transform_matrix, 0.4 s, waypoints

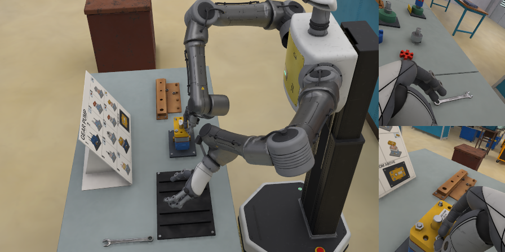R 527 39 114, 34 7 -94, 24 -97 1, 0, tips 18 39 123, 19 62 125, 7 47 80, -11 43 71. L 596 382 158, 76 -27 -59, -18 -96 21, 68, tips 12 -9 134, 26 -93 135, 7 -93 135, -11 -44 71. Base. Camera 555 1336 1279, -2 -75 -66, -100 6 -3
right matrix: 0.911 0.236 0.339 0.527 0.227 -0.972 0.068 0.039 0.345 0.015 -0.938 0.114; gripper: 0.000; thumb: 0.018 0.039 0.123; index: 0.019 0.062 0.125; middle: 0.007 0.047 0.080; ring: -0.011 0.043 0.071
left matrix: 0.619 -0.185 0.764 0.596 0.050 -0.961 -0.272 0.382 0.784 0.206 -0.585 0.158; gripper: 0.068; thumb: 0.012 -0.009 0.134; index: 0.026 -0.093 0.135; middle: 0.007 -0.093 0.135; ring: -0.011 -0.044 0.071
base: 0.000 0.000 0.000

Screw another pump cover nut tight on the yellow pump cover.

right matrix: 0.815 -0.503 0.287 0.529 -0.468 -0.864 -0.185 0.040 0.341 0.017 -0.940 0.112; thumb: 0.018 0.045 0.121; index: 0.020 0.058 0.122; middle: 0.007 0.047 0.076; ring: -0.011 0.044 0.067
left matrix: 0.620 -0.184 0.763 0.597 0.050 -0.961 -0.272 0.383 0.783 0.207 -0.586 0.157; thumb: 0.011 -0.008 0.134; ring: -0.011 -0.043 0.071
